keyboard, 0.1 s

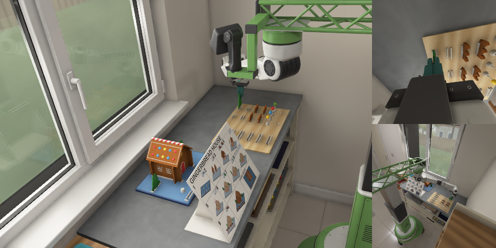R 235 955 1867, 0 100 0, 89 0 -45, 5. Base. Camera 1052, -6 52 85, 99 11 0

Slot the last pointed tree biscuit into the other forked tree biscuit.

> a6 r21 s6 q1 x4
